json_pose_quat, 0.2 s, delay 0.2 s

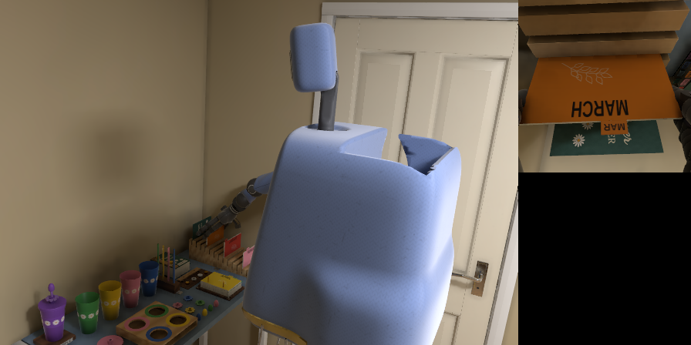R 902 -742 146, 64 2 -76, 5 100 7, 149, tips 0 -89 174, 15 72 177, -15 93 176. Base. Camera -346 992 1034, 48 -84 -26, -86 -51 6
{"arm": {"position": [0.902, -0.742, 0.146], "rotation": [0.342, 0.035, 0.939, 0.022], "gripper": 0.149, "thumb": [0.000, -0.089, 0.174], "index": [0.015, 0.072, 0.177], "middle": [-0.015, 0.093, 0.176]}, "base": [0.000, 0.000, 0.000]}

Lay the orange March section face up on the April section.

{"arm": {"position": [0.898, -0.738, 0.212], "rotation": [0.326, 0.053, 0.944, 0.028], "gripper": 0.132, "thumb": [0.000, -0.072, 0.179], "index": [0.015, 0.070, 0.178], "middle": [-0.015, 0.094, 0.177]}}
